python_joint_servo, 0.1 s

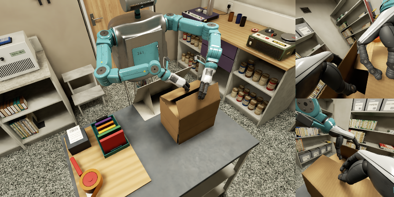R joints 78 26 -75 96 57 -49 70, 531 47 279, -7 57 -82, 97 25 9, 7, tips 15 35 125, 21 58 125, 4 55 124. L joints 91 32 -86 74 96 -40 1, 621 78 290, 8 -28 -96, -75 61 -24, 68, tips 15 -7 125, 20 -92 124, 4 -87 125. Torso joints 412. Base. Camera 1174 -459 972, -67 28 -69, 45 89 -7
right.servo_j([1.354, 0.447, -1.308, 1.679, 0.989, -0.864, 1.217])
right.gripper.move(0.007)
right.move_thumb(0.015, 0.035, 0.125)
right.move_index(0.021, 0.058, 0.125)
right.move_middle(0.004, 0.055, 0.124)
left.servo_j([1.585, 0.550, -1.507, 1.289, 1.670, -0.707, 0.026])
left.gripper.move(0.068)
left.move_thumb(0.015, -0.007, 0.125)
left.move_index(0.020, -0.092, 0.124)
left.move_middle(0.004, -0.087, 0.125)
torso.move(0.412)
base.move(0.000, 0.000, 0.000)

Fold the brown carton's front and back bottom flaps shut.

right.servo_j([1.315, 0.445, -1.319, 1.671, 0.950, -0.838, 1.220])
right.gripper.move(0.011)
right.move_index(0.021, 0.057, 0.126)
right.move_middle(0.004, 0.064, 0.127)
left.servo_j([1.590, 0.540, -1.533, 1.298, 1.668, -0.768, 0.047])
left.gripper.move(0.052)
left.move_thumb(0.015, -0.006, 0.125)
left.move_index(0.022, -0.082, 0.125)
